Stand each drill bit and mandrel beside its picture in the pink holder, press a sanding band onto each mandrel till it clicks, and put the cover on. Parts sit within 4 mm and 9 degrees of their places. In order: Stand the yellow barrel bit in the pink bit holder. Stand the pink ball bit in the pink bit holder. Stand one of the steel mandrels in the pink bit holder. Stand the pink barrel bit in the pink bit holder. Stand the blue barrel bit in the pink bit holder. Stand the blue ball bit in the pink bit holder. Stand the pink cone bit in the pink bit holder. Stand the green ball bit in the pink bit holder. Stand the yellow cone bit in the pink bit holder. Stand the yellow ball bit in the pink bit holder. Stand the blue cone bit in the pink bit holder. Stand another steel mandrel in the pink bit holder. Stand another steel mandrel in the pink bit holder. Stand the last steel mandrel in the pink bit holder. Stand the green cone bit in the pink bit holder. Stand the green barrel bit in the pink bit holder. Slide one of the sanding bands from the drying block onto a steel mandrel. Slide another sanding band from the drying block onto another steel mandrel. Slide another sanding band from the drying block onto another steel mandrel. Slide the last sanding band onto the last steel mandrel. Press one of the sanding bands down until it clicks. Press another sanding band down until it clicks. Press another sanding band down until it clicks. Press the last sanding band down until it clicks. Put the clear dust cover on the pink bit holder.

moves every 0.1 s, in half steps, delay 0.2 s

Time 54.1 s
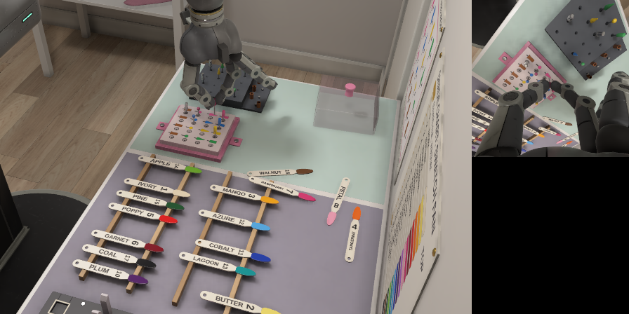C542 R491668476507600504588492547000t500487677i530616665m500510679r470616665e426521480

R497498499
R494500496
R493500492
R493500492
R494502494
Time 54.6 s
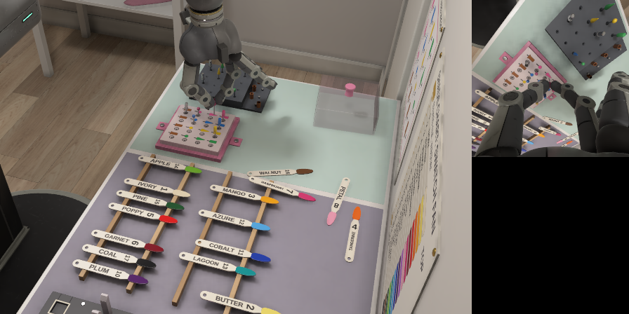C542 R491668475507600504588492547000t500487677i530616665m500510679r470616665e425521480

R494502496
R497504499
R500506500
R500510500e506504506
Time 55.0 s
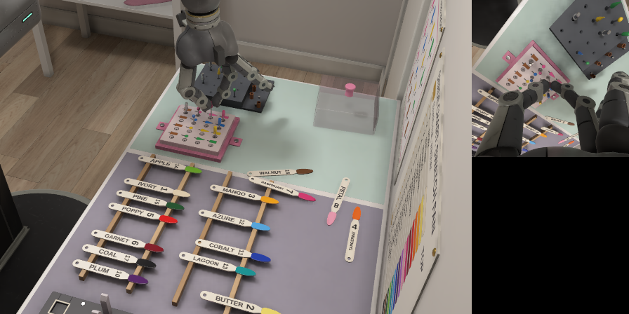C542 R489668474507600504588492547000t500487677i530616665m500510679r470616665e425521479

R500510500
R500510500
R500512500
R500510500
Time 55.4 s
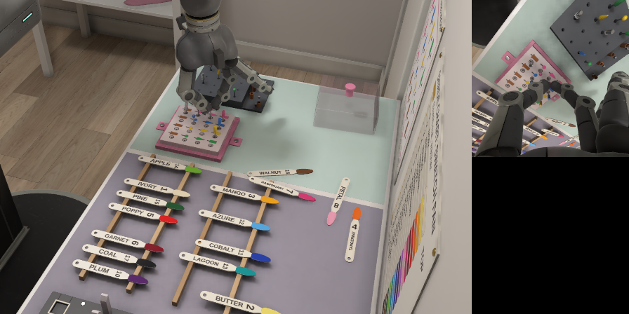C542 R489671474507600504588492547000t500487677i530616665m500510679r470616665e427522480

R500506500
hold
hold
Rt500502499i500503498m500497499r500503498
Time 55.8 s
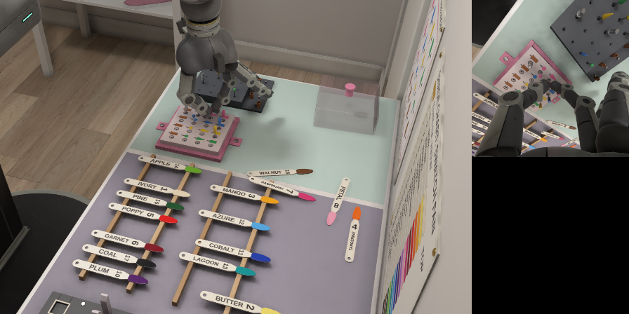C542 R489672474507600504588492547000t500487677i530616665m500510679r470616665e428523480

Rt500501500i500501499m500499500r500501499
Rt500499500i500499500m500501500r500499500
Rt500497500i500499501m500502500r500499501
Rt500496500i500498502m500503500r500498502
